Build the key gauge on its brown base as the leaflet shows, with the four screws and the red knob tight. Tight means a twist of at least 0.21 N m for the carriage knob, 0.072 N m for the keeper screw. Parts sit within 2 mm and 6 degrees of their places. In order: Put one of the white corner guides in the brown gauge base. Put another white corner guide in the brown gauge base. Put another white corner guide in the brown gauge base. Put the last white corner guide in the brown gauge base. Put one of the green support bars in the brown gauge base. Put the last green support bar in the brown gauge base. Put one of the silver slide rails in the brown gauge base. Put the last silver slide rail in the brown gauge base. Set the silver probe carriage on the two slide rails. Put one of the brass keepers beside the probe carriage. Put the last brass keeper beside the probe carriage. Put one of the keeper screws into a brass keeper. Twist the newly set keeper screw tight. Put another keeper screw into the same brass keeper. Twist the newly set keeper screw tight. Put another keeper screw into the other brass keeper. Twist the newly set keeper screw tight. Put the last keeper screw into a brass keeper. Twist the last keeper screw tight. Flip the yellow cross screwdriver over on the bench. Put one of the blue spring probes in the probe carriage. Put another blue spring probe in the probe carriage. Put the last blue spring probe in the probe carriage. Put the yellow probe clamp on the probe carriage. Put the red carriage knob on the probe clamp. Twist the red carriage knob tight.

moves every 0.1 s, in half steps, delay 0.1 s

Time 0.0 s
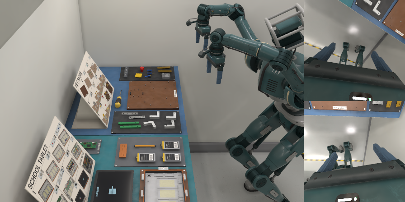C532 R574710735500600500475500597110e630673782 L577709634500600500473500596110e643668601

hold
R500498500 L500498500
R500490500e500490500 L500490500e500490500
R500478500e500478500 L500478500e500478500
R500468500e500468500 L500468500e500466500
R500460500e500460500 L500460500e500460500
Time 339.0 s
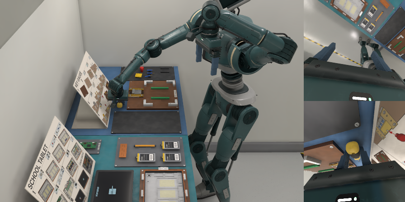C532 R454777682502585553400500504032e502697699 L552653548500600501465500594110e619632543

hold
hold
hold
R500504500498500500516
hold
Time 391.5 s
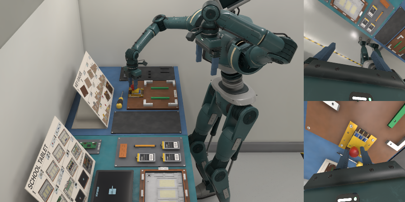C532 R472766711500600500568500427035e514685767 L552653548500600501465500594110e619632543

hold
hold
hold
hold
R500500500500546500500
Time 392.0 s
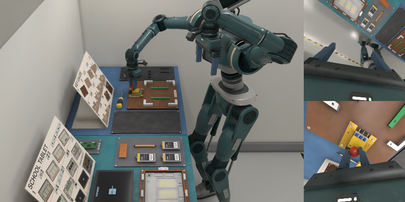C532 R472766711500600500568500427026e514685767 L552653548500600501465500594110e619632543

R500500500500592500500
R500500500500612500500e500500500
R500500500500614500500
R500500500500614500500
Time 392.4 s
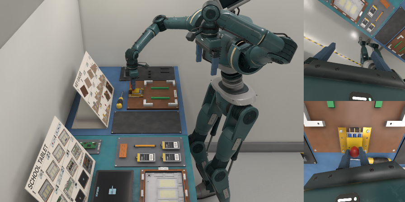C532 R472767712500600500512500401026e514686767 L552653548500600501465500594110e619632543

R500500500500614500500
R500500500500612500500
R500500500500614500500e500500500
R500500500500614500500
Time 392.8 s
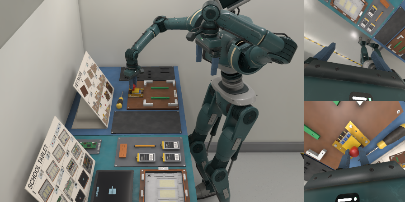C532 R472767712500600500435500424026e515687767 L552653548500600501465500594110e619632543

R500500500500614500500
R500500500500612500500
R500500500500614500500
R500500500502614500500
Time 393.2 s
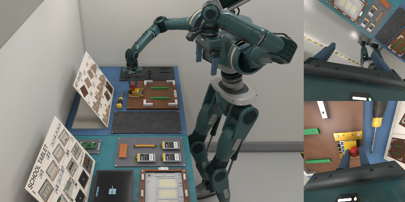C532 R472767712500600500400500497026e515688768 L552653548500600501465500594110e619632543

R500500498502612500500e500504498
R500500498500614500500
R500502500500614500500
R500502500500612500500e500502500
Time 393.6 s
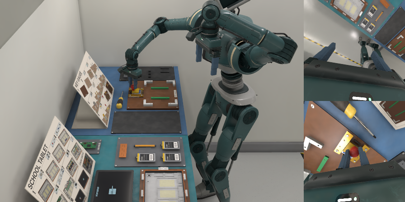C532 R472767712500600500430500572026e516689768 L552653548500600501465500594110e619632543

R500502500500612500500
R500502500500614500500
R500502500502616500500
R500502500502616500500
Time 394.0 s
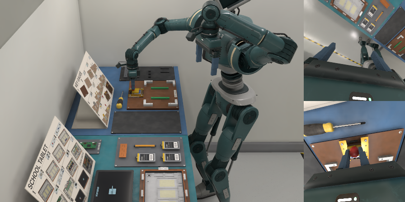C532 R472767711500600500506500600026e516690768 L552653548500600501465500594110e619632543

R500502500500612500500
R500502500500612500500e500504498
R500502500500614500500
R500502500500612500500
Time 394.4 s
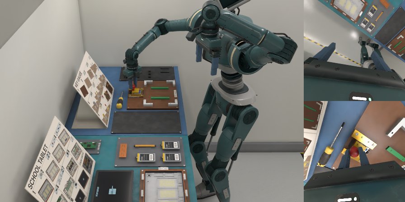C532 R472767711500600500578500563026e517691768 L552653548500600501465500594110e619632543

R500502500500612500500
R500502500500614500500e500500500
R500502500500608500510
R500500500500566498509
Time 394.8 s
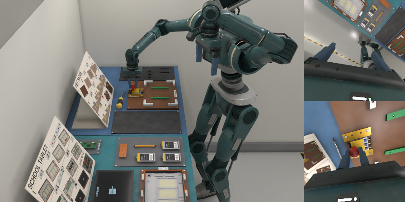C532 R472767711500600500599500486026e517692768 L552653548500600501465500594110e619632543

R500500500500524498500
R500498500500504500500
hold
R500500500
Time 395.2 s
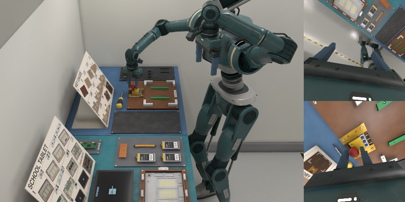C532 R472767712500600500594500467035e517693768 L552653548500600501465500594110e619632543

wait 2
R500500500500454500500
R500500500500408500500
R500500500500388500500
R500500500500386500500
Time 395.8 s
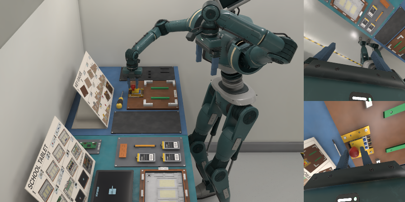C532 R472767712500600500600500498035e517692768 L552653548500600501465500594110e619632543

R500500500500386500500
R500500500500386500500e496490500
R500500500500386498500
R500500500500388498500
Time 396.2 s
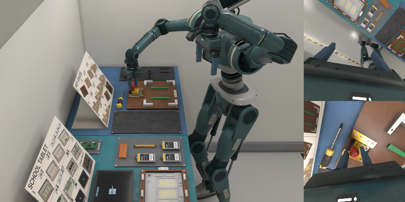C532 R472767711500600500568500573035e517691768 L552653548500600501465500594110e619632543

R500500500500386500500
R500500500498388500500
R500500500500386500500e496490500
R500500500500388500500
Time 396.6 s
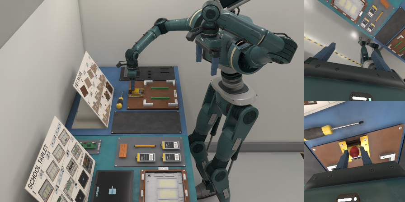C532 R472767711500600500492500600035e516690768 L552653548500600501465500594110e619632543

R500498500500386500500
R500500502500386500500
R500500500500386500500
R500500500500386500500
